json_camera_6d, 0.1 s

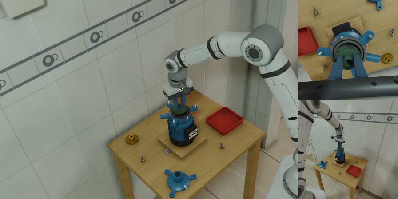R 126 26 1464, 12 75 65, -90 36 -25, 22. Base. Camera 1210, -11 -75 -65
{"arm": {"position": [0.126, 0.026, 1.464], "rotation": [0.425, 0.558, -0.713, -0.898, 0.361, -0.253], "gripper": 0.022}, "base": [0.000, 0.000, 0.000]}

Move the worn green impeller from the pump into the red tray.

{"arm": {"position": [0.129, 0.010, 1.454], "rotation": [0.425, 0.561, -0.710, -0.898, 0.361, -0.252], "gripper": 0.000}, "base": [0.000, 0.000, 0.000]}
